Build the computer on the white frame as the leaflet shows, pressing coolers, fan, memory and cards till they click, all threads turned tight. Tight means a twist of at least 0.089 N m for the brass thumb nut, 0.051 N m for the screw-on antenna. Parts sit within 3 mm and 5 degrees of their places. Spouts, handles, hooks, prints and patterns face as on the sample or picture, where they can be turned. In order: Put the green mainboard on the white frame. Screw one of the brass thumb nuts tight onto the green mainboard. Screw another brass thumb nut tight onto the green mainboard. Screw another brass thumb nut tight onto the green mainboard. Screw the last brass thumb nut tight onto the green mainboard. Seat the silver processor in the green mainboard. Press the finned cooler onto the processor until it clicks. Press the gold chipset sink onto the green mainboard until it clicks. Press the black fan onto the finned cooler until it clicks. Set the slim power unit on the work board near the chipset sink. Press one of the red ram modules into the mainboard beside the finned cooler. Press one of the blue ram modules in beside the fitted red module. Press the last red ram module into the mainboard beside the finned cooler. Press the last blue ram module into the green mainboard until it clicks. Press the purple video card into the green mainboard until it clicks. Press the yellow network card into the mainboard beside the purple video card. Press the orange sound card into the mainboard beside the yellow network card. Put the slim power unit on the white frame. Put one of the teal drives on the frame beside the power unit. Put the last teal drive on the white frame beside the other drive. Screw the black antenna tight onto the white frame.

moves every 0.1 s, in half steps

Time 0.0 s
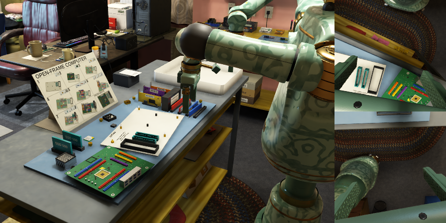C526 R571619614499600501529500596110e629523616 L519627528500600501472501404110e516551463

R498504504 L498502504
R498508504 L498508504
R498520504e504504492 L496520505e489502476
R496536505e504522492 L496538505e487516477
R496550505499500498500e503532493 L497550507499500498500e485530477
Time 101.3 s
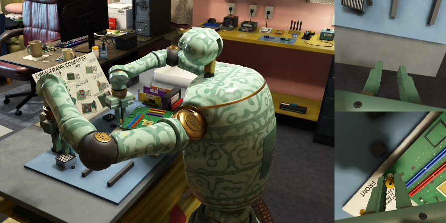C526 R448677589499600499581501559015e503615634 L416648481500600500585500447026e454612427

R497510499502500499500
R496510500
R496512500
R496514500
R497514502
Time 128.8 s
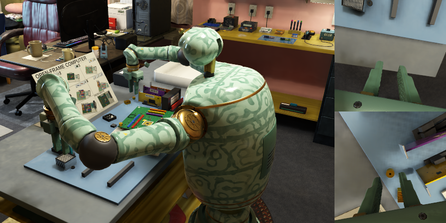C526 R455678675500600501573501432030e520621652 L416648481500600500585500447026e454611427

hold
hold
R494502506
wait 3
R495502507
hold
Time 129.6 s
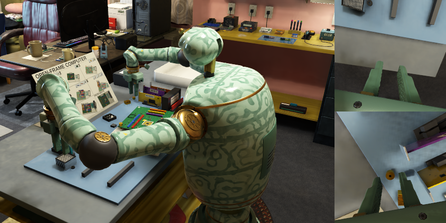C526 R455679675500600501573501431030e520621652 L416648481500600500585500447026e454611427

hold
hold
R493514504497500499500
R493524504
R494532506
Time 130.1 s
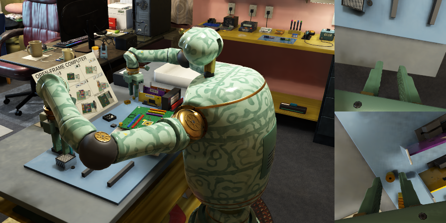C526 R455682675500600500573500432030e520622652 L416648481500600500585500447026e454611427

R494532506499498498500
R494526506
R491516505
hold
R494506506
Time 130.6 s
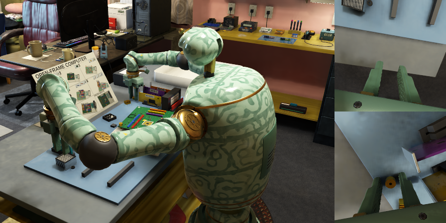C526 R455686675500600499573499432030e519625651 L416647481500600500585500447026e454611427

R494504506500500500470
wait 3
R494504506
hold
hold
R494482506
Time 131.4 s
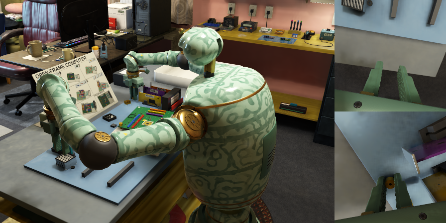C526 R455686675500600500573500432015e519625652 L416647481500600500585500447026e454611427

R494458506
R492436507
R493422504
R496408493499492498500
R501406477499478498500
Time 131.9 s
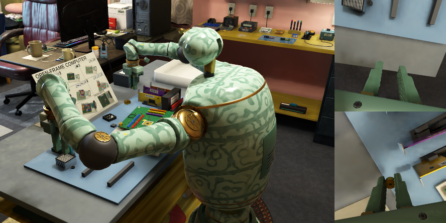C526 R455668674500600500575500434015e520615651 L416648481500600500585500447026e454611427

R509434451499458498500
R518468426497438499500
R522494405497422499500
R525502394496414500500
R525510397496416500500
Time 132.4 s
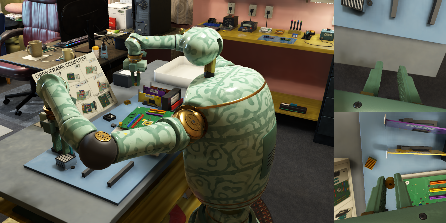C526 R461659653500600500599500485015e530607655 L416648481500600500585500447026e454611427

R521522410497426499500
R514560435497448499500
R507594459497466499500
R501588481
R499554494498496501500
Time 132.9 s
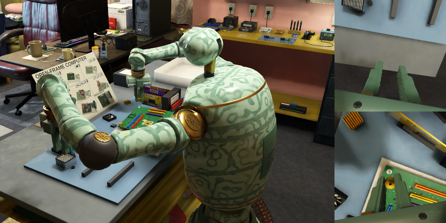C526 R465674638501600499596500528015e531613657 L416648482500600500585500447026e454611427

R497524499
hold
hold
hold
R496506505501498502500
R494510506502498503500
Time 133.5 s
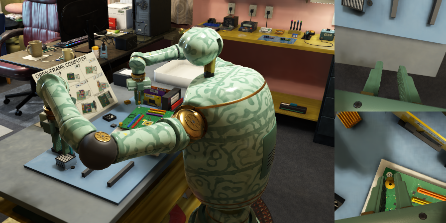C526 R465676638500600499596501528015e531614658 L416648481500600500585500447026e454611427

R496512505
R497510502
R497512502
R496516500
R497516502
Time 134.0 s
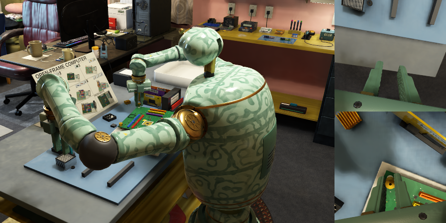C526 R465679638498600500596502529015e532616658 L416647481500600500585500447026e454611427

R497512502
R497508502
hold
hold
R497506502498542501500
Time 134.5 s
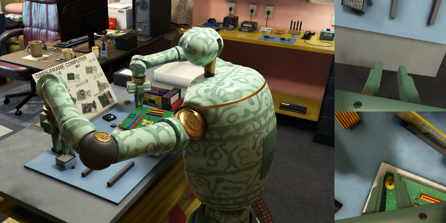C526 R465680638499600500597502526015e531616658 L416647481500600500585500447026e454611427

R497506502498586501500
R497506502498604501500
R497506502498606501500
R497506502498606501500
R496506500498606501500
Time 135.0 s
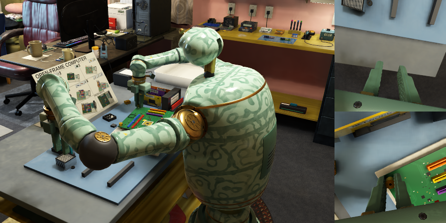C526 R465680638498600500578501438015e532619659 L416647481500600500585500447026e454611427

R496506500498606501500
R494506501497606499500
R495506503497606499500
R495506503498606501500
R495506503498606501500
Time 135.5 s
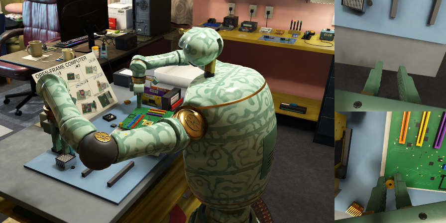C526 R465680638498600500494500400015e532623659 L416647481500600500585500447026e454611427

R495506503497608499500
R495506503497608499500
R495506503498606501500
R495506503498606501500e516520507
R495506503498606501500
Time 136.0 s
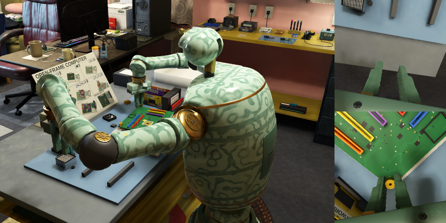C526 R465680638498600500414498448015e532628659 L416648481500600500585500447026e454611427

R495506503498606501500
R495506503498606501500
R495506503498608501500
R495506503498608501500
R495506503497606502500
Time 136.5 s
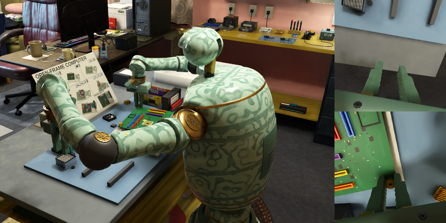C526 R465680638498600500409498541015e532633659 L416647481500600500585500447026e454611427

R497506502497606502500
R497506502498606501500
R497506502497606499500
R497506502497606499500
R497506502497600499500
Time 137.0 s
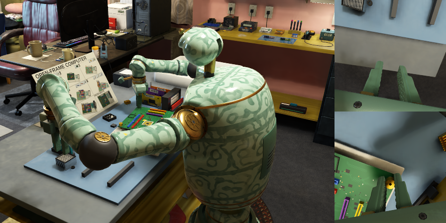C526 R465680638498600500481500598015e532638658 L416647481500600500585500447026e454611427

R497506502497564499500
hold
hold
hold
R498504501500500500510
hold
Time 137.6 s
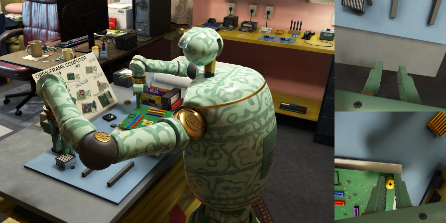C526 R465680638498600500500500600017e532640658 L416648481500600500585500447026e454611427

hold
hold
R496502500498478501500
R496504500500436500500
R497502502500404500500
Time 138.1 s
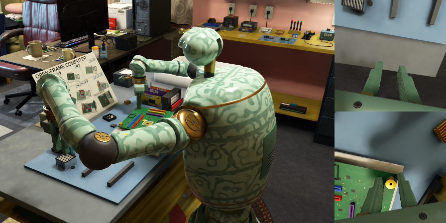C526 R465680638498600500479500598025e532639658 L416647481500600500585500447026e454611427

R497502502500394500500
R497502502500392500500
R497504502503392501500
R497504502503394501500
R497502502500394500500
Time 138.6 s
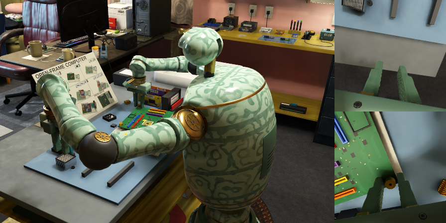C526 R465680638498600500407498537025e532633659 L416647481500600500585500447026e454611427

R497502502500394500500
R497502502501392502500
R497502502501392502500
R497504502502394499500
R497504502502394499500
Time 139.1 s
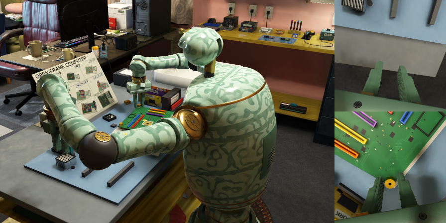C526 R465680638498600500417498444025e532628659 L416647481500600500585500447026e454611427

R497502502500392500500
R499502503500392500500
R497502504501394502500
R497504502501392502500
R496502500501392502500
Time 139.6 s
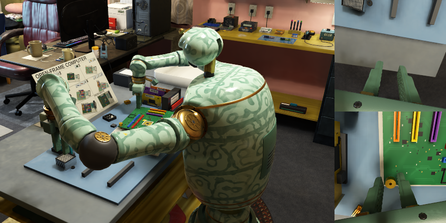C526 R465680638498600499501499400025e532624659 L416647481500600500585500447026e454611427

R497504502502394499500
R497502502502394499500
R497504502500394500500
R497502502500392500500
R497502502500392500500
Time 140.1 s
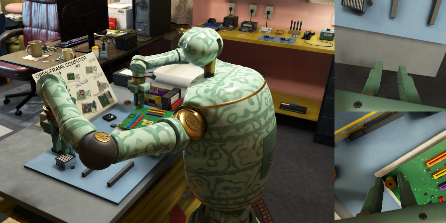C526 R465680638498600499584501445025e532620659 L416647481500600500585500447026e454611427

R497502502501392502500
R497504502500418500500
R497504502502458499500
hold
hold
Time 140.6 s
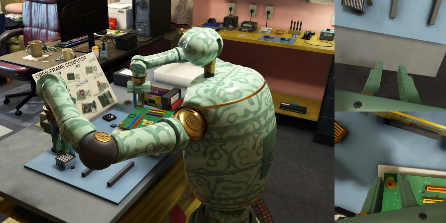C526 R465680638498600500600502500025e532618658 L416648481500600500585500447026e454611427

R497502502500502500487
hold
hold
hold
R497502502498524501500
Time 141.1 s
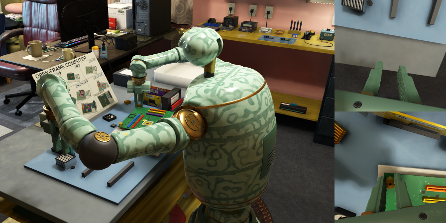C526 R465680638498600500600502498015e532618658 L416647481500600500585500447026e454611427

R497502502498566501500
R497502502497598499500
R497502502497608499500
R497502502499610498500
R497502502500610500500
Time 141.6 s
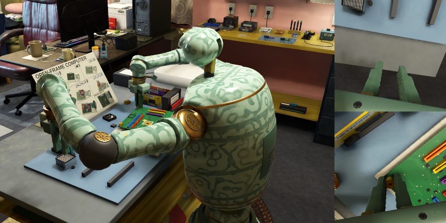C526 R465680638498600500561501420015e532621659 L416647481500600500585500447026e454611427

R497502502498610501500
R497502502498612501500
R497502502497612499500
R497502502497610499500
R497502502499610498500
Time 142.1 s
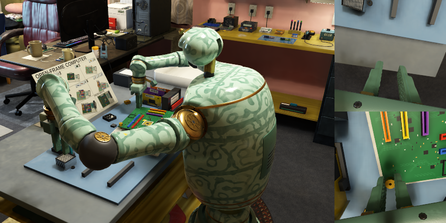C526 R465680638498600500465499407015e533625659 L416648481500600500585500447026e454611427

R497502502499610498500
R497502502497610499500
R497502502498610501500
R497502502498610501500
R497502502497610499500
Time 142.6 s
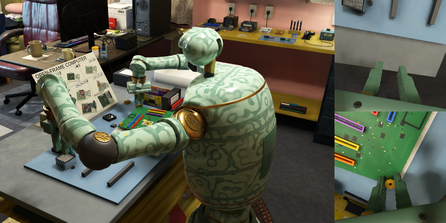C526 R465680638498600500402498480015e533630659 L416648481500600500585500447026e454611427

R497502502497610499500
R497502502499610498500
R497502502499610498500
R497502502497610499500
R496502500498610501500
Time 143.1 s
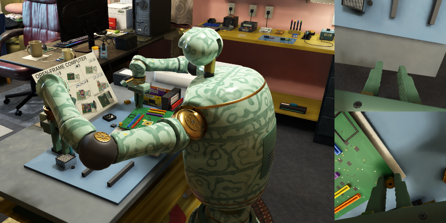C526 R465680638498600500424499565015e532635659 L416648481500600500585500447026e454611427

R496502500498610501500
R496502500497610499500
R497502499497610499500
R497502499497586499500
R497502499497544499500
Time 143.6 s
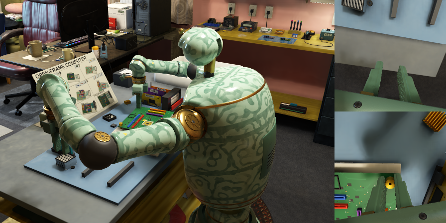C526 R465680638498600500512500599015e532640658 L416648482500600500585500447026e454611427

hold
hold
R497502499500498500510
hold
hold
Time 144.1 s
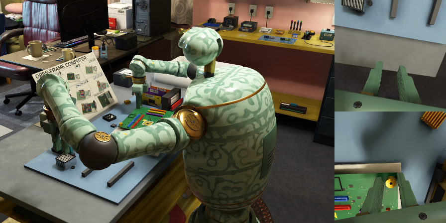C526 R465680638498600500514500599025e532641658 L416647481500600500585500447026e454611427

R497504502
R497504504500494500500
R497504502500456500500
R497504502500414500500
R497504502500394500500
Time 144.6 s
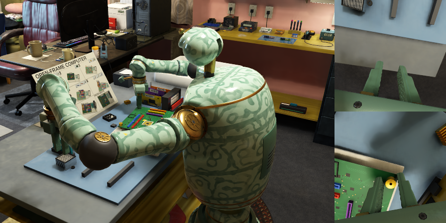C526 R465680638498600500473500596025e532639658 L416648481500600500585500447026e454611427

R497502502500390500500
R497502502503390501500
R497502502503390501500
R497504502500390500500
R497502502500390500500
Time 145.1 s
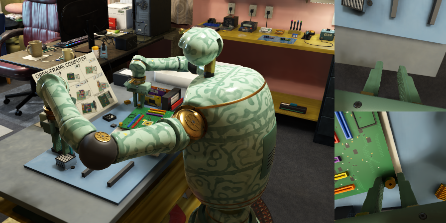C526 R465680638498600499404498528025e532633659 L416648481500600500585500447026e454611427

R497502502503390501500
R497502502503390501500
R497502502500390500500
R497504502500392500500
R497504502500390500500
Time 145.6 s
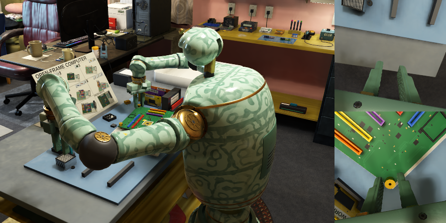C526 R465680638498600499425498434025e532628659 L416648481500600500585500447026e454611427

R497502502501390502500
R497502502503390501500
R497502504503390501500
R497504502500390500500
R498502501500390500500
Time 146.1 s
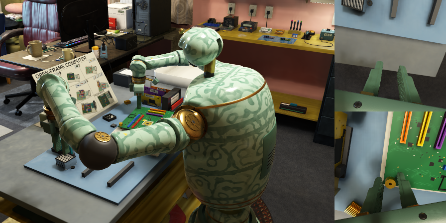C526 R465680638498600499515500401025e532623659 L416648481500600500585500447026e454611427

R497502502502390499500
R497502502502390499500
R497504502500390500500
R497504502500390500500
R497504502500390500500
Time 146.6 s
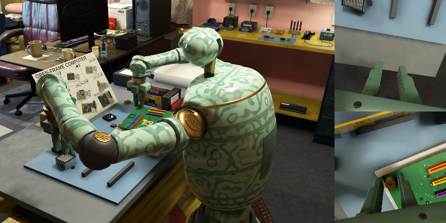C526 R465680638498600499592502460025e532620659 L416647481500600500585500447026e454611427

R497502502501390502500
R497502502501390502500
R497502502502398499500
R497502502502434499500
R497504502500474500500
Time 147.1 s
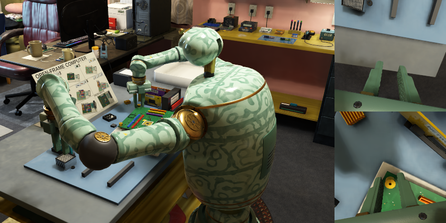C526 R465680638498600500593502537025e532617658 L416648481500600500585500447026e454611427

hold
R497502502500500500486
hold
hold
hold
R497504502499508498500
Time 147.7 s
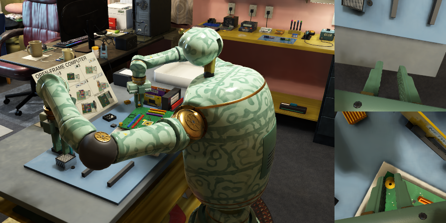C526 R465680638497600500592502538016e532617658 L416648481500600500585500447026e454611427

R497504502499546498500
R497504502499586498500
R497504502498606501500
R497504502498610501500
R496504500498610501500
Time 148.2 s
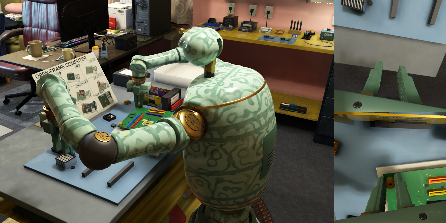C526 R465680638498600500595502467016e532619659 L416647481500600500585500447026e454611427

R496504500497610499500
R496502500497610499500
R496502500498610501500
R497502502500610500500
R497502502499610498500
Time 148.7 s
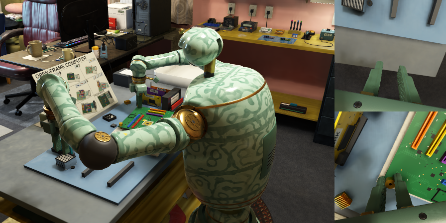C526 R465680638498600500523500403016e532623659 L416647481500600500585500447026e454611427

R496502500497612499500
R494502501498612501500
R496502500498610501500
R497502502498610501500
R497502502497610499500
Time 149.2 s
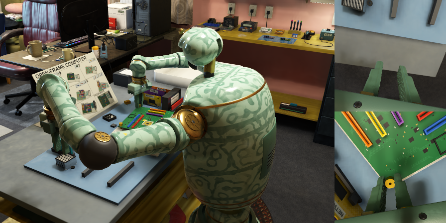C526 R465680638498600500429498429015e533627659 L416648481500600500585500447026e454611427

R496502500497610499500
R496502500497610499500
R496502500497610499500
R496502500497610499500
R496502500499610498500
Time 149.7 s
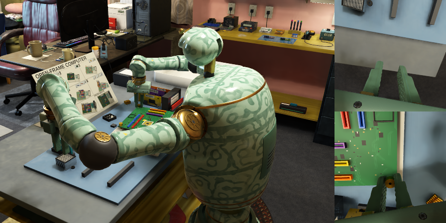C526 R465680638498600499402498522015e532632659 L416647481500600500585500447026e454611427

R496502500499610498500
R496502500498610501500
R496502500498610501500
R496502500498602501500
R496502500497564499500
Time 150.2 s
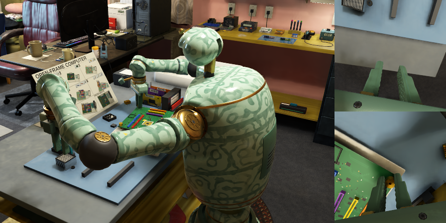C526 R465680638498600500465499594015e532637658 L416647481500600500585500447026e454611427

R496502500497524499500
R496502500500504500500
hold
hold
R496502500500500500510
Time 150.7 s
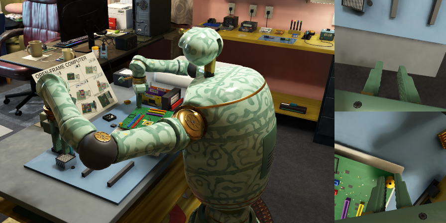C526 R465680638498600500475500597015e532638658 L416647481500600500585500447026e454611427

hold
hold
hold
R497504502500492500500
R497504502500454500500
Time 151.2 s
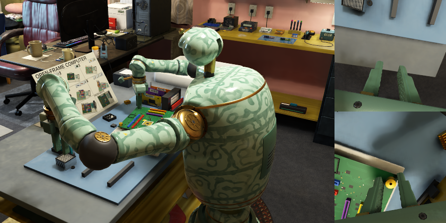C526 R465680638498600500473500596025e532638658 L416648481500600500585500447026e454611427

R497504502500414500500
R497504502500394500500
R497502502500390500500
R497502502501390502500
R497502504501390502500
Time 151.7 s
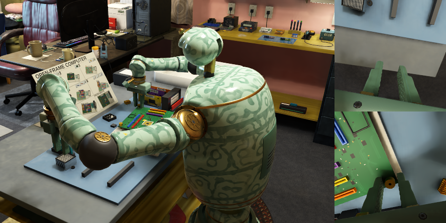C526 R465680638498600499408498539025e532633659 L416648481500600500585500447026e454611427

R499504503502392499500
R497504502502392499500
R496502500501390502500
R497502502501390502500
R497502504500390500500
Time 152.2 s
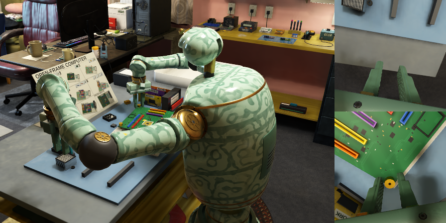C526 R465680638498600499418498443025e533628659 L416648481500600500585500447026e454611427

R497502502502390499500
R497504502503390501500
R497504502501390502500
R497502502500390500500
R497502502500390500500
